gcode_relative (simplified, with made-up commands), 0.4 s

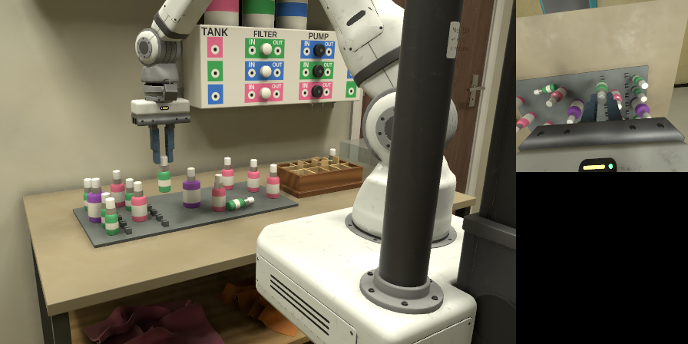R 506 227 166, 0 0 -100, 1 100 0, 17. Base. Camera -368 515 382, 83 -50 -26, -51 -86 2

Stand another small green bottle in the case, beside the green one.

G91 G1 X17.6 Y-88.6 Z12.9 A0.0 B0.0 C0.0 S0.0
